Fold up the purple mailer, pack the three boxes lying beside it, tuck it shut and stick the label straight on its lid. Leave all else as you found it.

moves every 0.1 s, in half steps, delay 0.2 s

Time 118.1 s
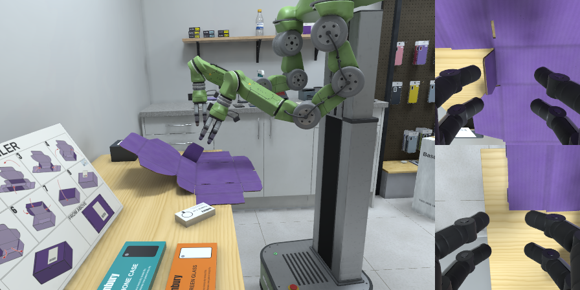C515 R477562595503600498505498400034t518475647i518525647m482525647r482475647e547524604 L485569545457590500499499400051t518533646i518466647m482467647r482533647e575541518

R458506595498500484500 L496498509501502491500
R458510595498500482500
R460510589499500480500
R474504557502500487500
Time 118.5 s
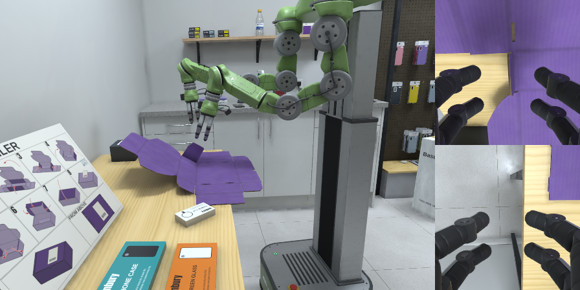C515 R468563616515599495504494400034t518475647i518525647m482525647r482475647e532517613 L482569550469595501496500400051t518533646i518466647m482467647r482533647e568537521

R489500519 L503500499
hold
hold
hold
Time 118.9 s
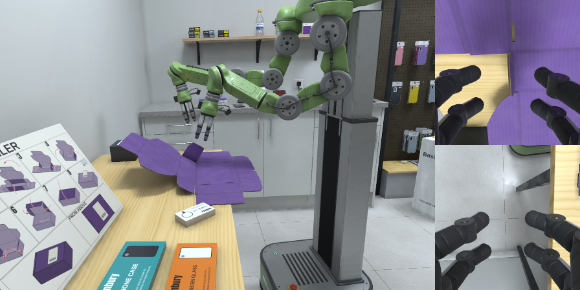C515 R463565626523597495503494400034t518475647i518525647m482525647r482475647e525514616 L482569550469595501497500400051t518533646i518466647m482467647r482533647e568537521

hold
R504498498
R506496499 L502500497
hold
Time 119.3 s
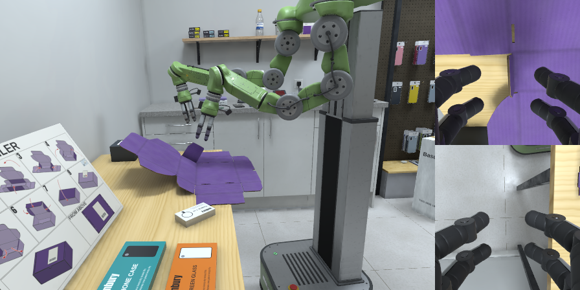C515 R463565626523597495503494400034t518475647i518525647m482525647r482475647e525514616 L483569550469595501497500400051t518533646i518466647m482467647r482533647e568537521

hold
hold
hold
R502498497 B500501500
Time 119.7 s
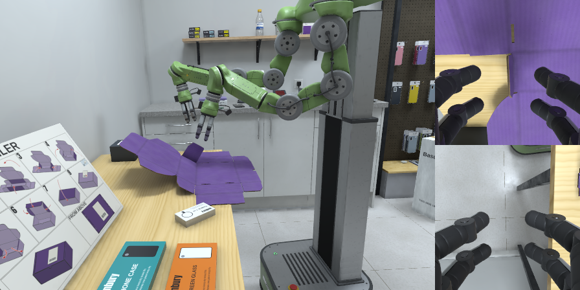C515 R464564626522597495503494400034t518475647i518525647m482525647r482475647e526514616 L483569550469595501497500400051t518533646i518466647m482467647r482533647e568538521

B499507501
B497518503
B495531505
B494542507
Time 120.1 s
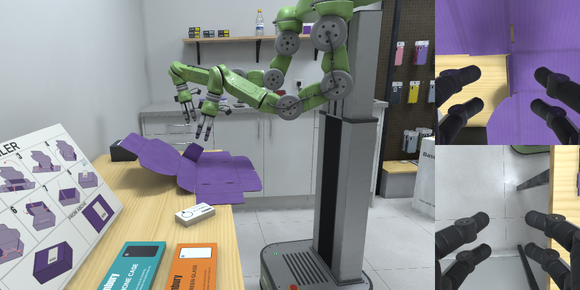C515 R464565625523597495503494400034t518475647i518525647m482525647r482475647e526514612 L483569549469595501497500400051t518533646i518466647m482467647r482533647e569538517

B493551509
B492558510
B491562510
B491563510
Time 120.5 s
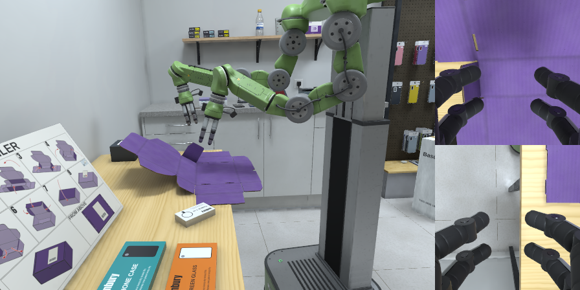C515 R468564601523597496506494400034t518475647i518525647m482525647r482475647e531514590 L489569526469595500499500400051t518533646i518466647m482467647r482533647e577538496

B491561511
B491558510
L502498501 B492552509
B494544507
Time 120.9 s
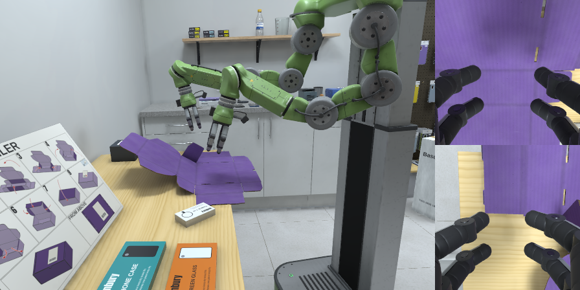C515 R475564571523597497509495401034t518475647i518525647m482525647r482475647e538514562 L498569496469595499502500400051t518533646i518466647m482467647r482533647e586538469

B496533506
B497521504
B499509502
hold
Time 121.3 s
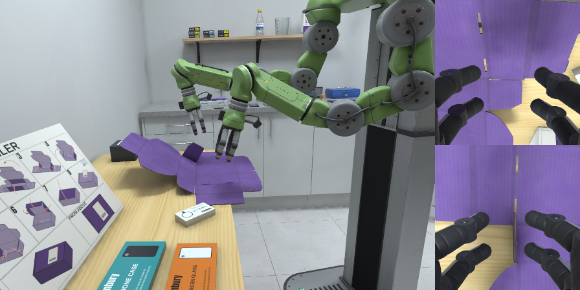C515 R480564550523597498511495401034t518475647i518525647m482525647r482475647e542514546 L504569476469595499504501400051t518533646i518466647m482467647r482533647e592537454

hold
hold
hold
hold
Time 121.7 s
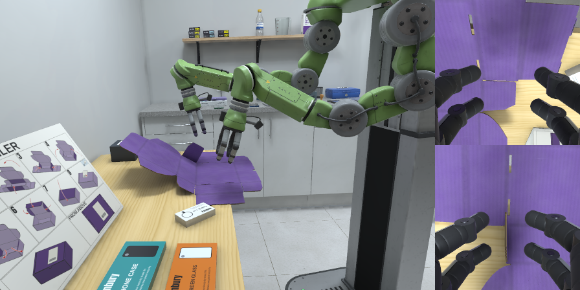C515 R479565551523597497511494401034t518475647i518525647m482525647r482475647e542514545 L504569477469595499504500400051t518533646i518466647m482467647r482533647e592537454

hold
hold
hold
R466514504497502501500e463496504 L485522533e497498501
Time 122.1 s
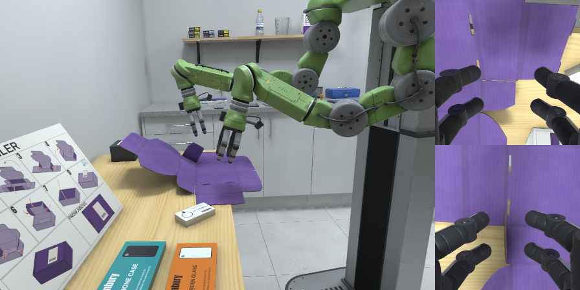C515 R480564550523597497511495401034t518475647i518525647m482525647r482475647e542514545 L504569475469595499504500400051t518533646i518466647m482467647r482533647e592537453

R437530504496504499500t500502500i500498500m500498500r500502500 L469544564
R458556501t500504499i500495499m500495499r500505499e459504507 L461554577
R497576498t500502500i500498500m500497500r500502500 L461554577
R519578496t500504500i500496500m500496500r500505500 L465552578
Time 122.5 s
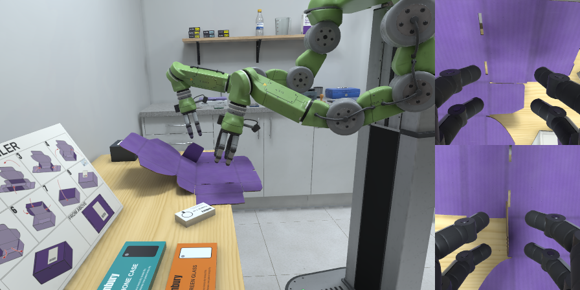C515 R473567550524597495510493401033t518476647i518525647m482525647r482475647e535513546 L501573482469595499505500400051t518533646i518466647m482467647r482533647e589537456

R523562494t500503499i500496499m500496499r500504499 L469550571
R518536495t500502500i500498500m500498500r500501500 L478556543
Rt500504500i500496500m500495500r500504500 L486560514502500501500
R501500498 L493552500
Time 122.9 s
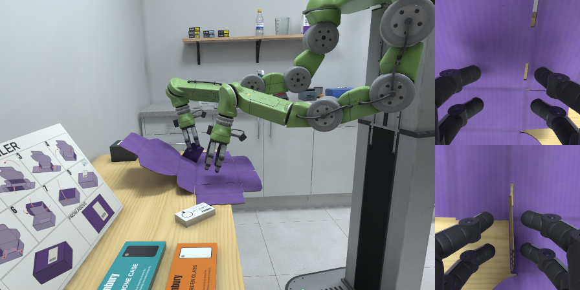C515 R474584550523597495509492401023t518481646i518520646m482519646r482480646e537522546 L492587500470595498505499400051t518533646i518466647m482467647r482533647e579536466

Rt500504500i500496500m500496500 L497536498
Rt500504500i500496500m500495500r500504500 L501520498
Rt500504500i500496500m500495500r500504500
Rt500504500i500496500m500495500r500504500
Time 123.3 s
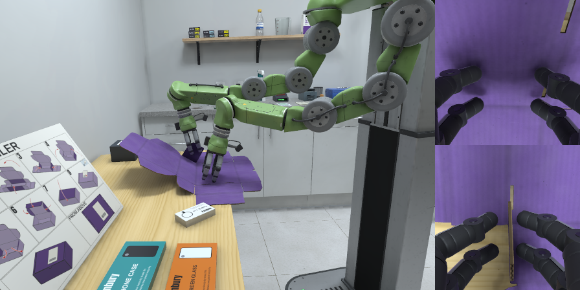C515 R474585550523597495509493401017t518484646i518517646m482516646r482483646e537522546 L490594501469595499505500400050t518533646i518467646m482467647r482533647e578537466

Rt500504500i500496500m500495500r500504500
Rt500504500i500496500m500495500r500504500 Lt500499501
R502498497501500503500t500504500i500496500m500495500r500504500
R509500497502502516500t500499500i500495500m500499500r500504500 Li500499502
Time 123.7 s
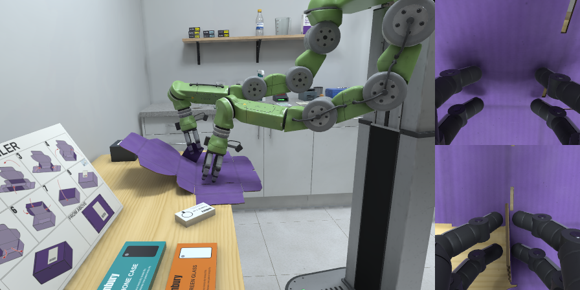C515 R474585550523597495509492401006t518490646i518512646m482510647r482488646e537522546 L490595501469595499505500400050t518534646i518467646m482467647r482533647e577536466

R519502496504504529500t500499500i500495500m500500499r500504500
R525502495505506535500i500495500r500504500
R525502495505506535500t500501499i500499499m500497499r500501499
R523504494505506535500t500506498i500493497m500491497r500507497
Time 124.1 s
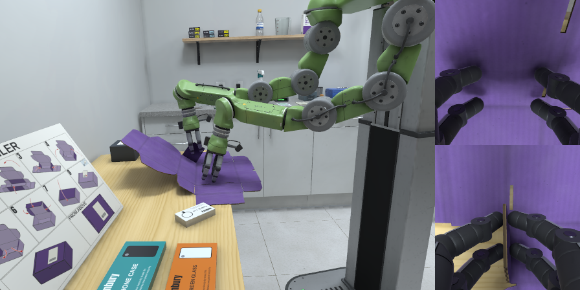C515 R476585549508600497508496400002t518489647i518507647m482509647r482492647e550532544 L490594501470595499505500400050t518533647i518467646m482467647r482533647e577536466

R523506494505508535500t500510495i500488493m500485493r500513493
R522508496505508535500t500512495i500485492m500483492r500516492
R521510494503508536500i500485492 Li500498502
R521512494504508534500t500510496
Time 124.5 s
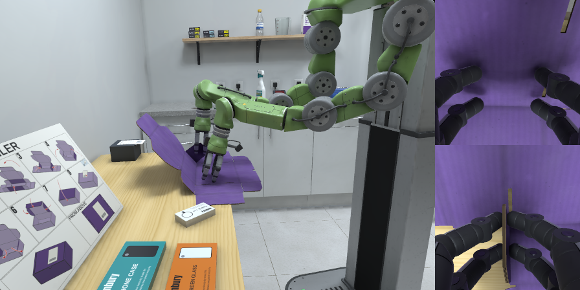C515 R481586549482598501503502400000t518491646i518506646m482507646r482493646e569543542 L490594501470595499505500400050t518533647i518467646m482467647r482533647e577536466

R521514494503510531500
R521522494499516519500m500485493
R519530493497520505500 Lt500499500
R511528491497522493500
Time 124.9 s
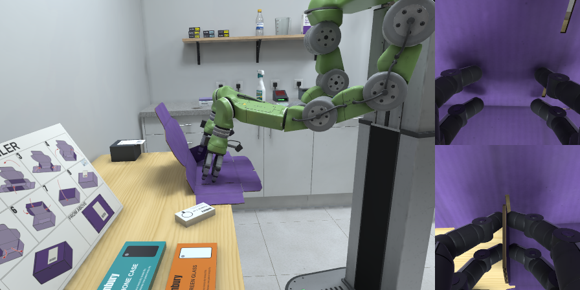C515 R484589548459591505495504400000t518492646i518506646m482506646r482493646e585550541 L490594501470595499505501400050t518533647i518468647m482467647r482533647e577536466

R506526492499524487500 Li500498501
R501522491498524484500
R501524491497522483500t501511495i500486493r500513495 Li500498501
R502530494497518486500
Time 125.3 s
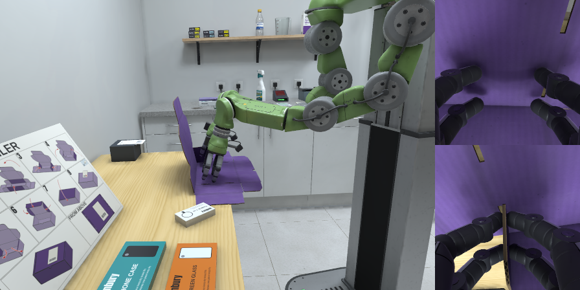C515 R485590546460591510481502402000t518491646i518505646m482507645r482494644e585550540 L490594501469595500505501400050t518533647i518467647m482467647r482533647e577536466

R507538497496512492500 L504514498t500497500i500502501m500503500r500497500
R507540500496508495500 L504486498t500495500i500505500m500505500r500495500
R507536500e497500501 L506458492t500492500i500508500m500508500r500492500e507502497
R509534501e500504500 L519456460504502501500t500489500i500513500m500512500r500488500e504500498
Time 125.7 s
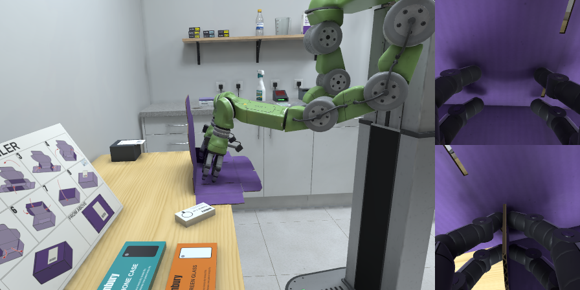C515 R486594545465593512468501405000t518492646i518506646m482506645r482493645e583550540 L490594501470595499505501400048t518531647i518467647m482468647r482532647e578536466

Re500504500 L541482421510502499500t500488500i500513500m500513500r500488500e557532444
L551498399516504501500t500488500i500513500m500513500r500487500
L547500394519506501500t500497499i500505498m500505498r500495498
L537500395520506499500t500492497i500512496m500511496r500488496
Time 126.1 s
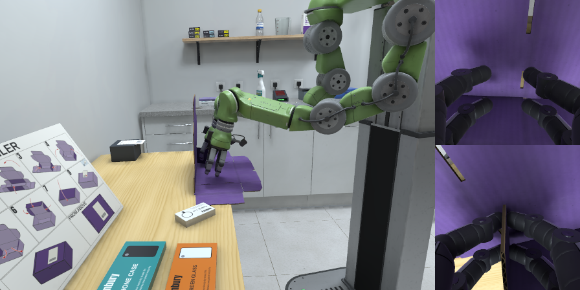C515 R486594545464593512467500405000t518492646i518505645m482506645r482493645e584549540 L495588492470595503504504400026t518520647i518479647m482479647r482521647e583539460

Rt500510495r500515494 L525500394523506498500t500497500i500503500m500503500r500497500
L501500397527508499500t500496499i500505499m500505499r500496499
L473500407531510497500t500495498i500508497m500508497r500492497
L437500436533510498500t500501500i500501500m500500501r500500501
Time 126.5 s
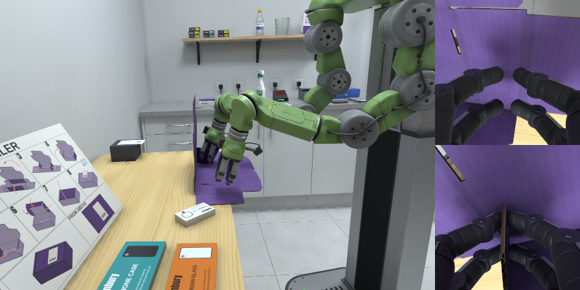C515 R486594545464593513467500405000t518492646i518505645m482506645r482493645e584549540 L503587467470593522499523403006t518511645i518489645m482489645r482511645e596545445

L407500469532510499500t500498500i500504499m500504499r500496499
L394498497527508499500t500503502i500497502m500497502r500503502
L391498516520506499500i500495502m500496502r500504502
L391498530517504499500i500495502m500495502r500504502
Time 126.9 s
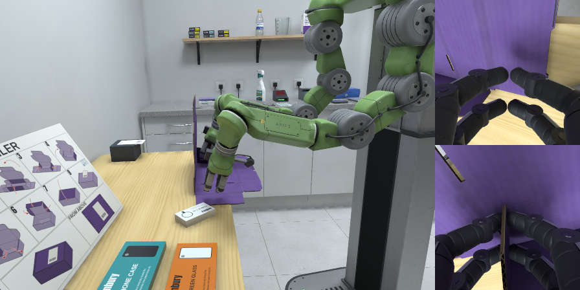C515 R486594545464593513467500406000t518491646i518505645m482506645r482493645e584549540 L489587456474585546492546411000t518509645i518493644m482493645r482508645e577539438

L402498535514504500500
L440498525
L479500513502500501500
L498502506
